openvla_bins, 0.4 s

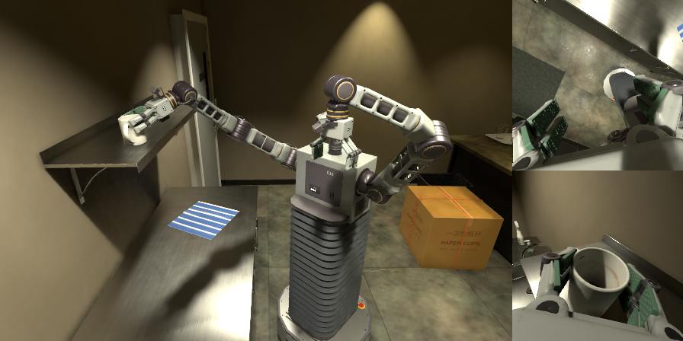R -438 -166 1037, -72 57 -40, -63 -29 72, 78. L 246 -25 940, 3 91 41, -69 -28 67, 112. Camera 944, -3 -91 -41

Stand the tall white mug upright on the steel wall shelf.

128 135 132 128 128 128 116 128 128 128 128 128 128 255
